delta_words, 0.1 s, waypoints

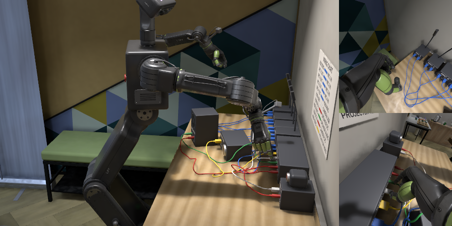R 419 728 1470, 38 92 -9, -25 1 -97, 15, tips 15 26 125, 15 67 125, 7 44 74, -10 40 66, -22 39 60. L 283 502 2034, 31 84 -45, -55 -23 -80, 16, tips 17 -25 106, 17 -70 108, 6 -44 74, -10 -40 66, -22 -39 60. Base. Camera 794, 0 35 94, 100 0 0

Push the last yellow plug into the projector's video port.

R right 5 down 16 away 10 tipleft 1 open 1t500499500i500501501m500500499r500501499l500500500 L up 1 near 1 open 1t500501501i500500499m500500500r500499499l501500499 B500500500
